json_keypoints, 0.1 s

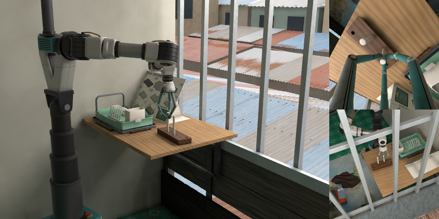R 516 -228 117, 0 0 -100, 0 100 0, 5, tips 0 -11 197, 6 4 197, -7 5 197. Base. Camera -1052 -1757 751, 69 68 -26, 70 -71 0
{"arm": {"points": [515.9, -227.8, 237.3, 516.1, -240.7, 117.3, 516.1, -215.5, 117.2], "thumb": [0.0, -11.1, 197.3], "index": [5.9, 4.2, 197.1], "middle": [-7.1, 4.9, 197.0]}, "base": [0.0, 0.0, 0.000]}

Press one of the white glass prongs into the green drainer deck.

{"arm": {"points": [516.1, -228.1, 237.5, 516.3, -238.3, 117.5, 516.3, -218.3, 117.4], "thumb": [0.0, 4.2, 191.4], "index": [-13.3, -8.3, 187.7], "middle": [12.2, -7.6, 187.6]}}
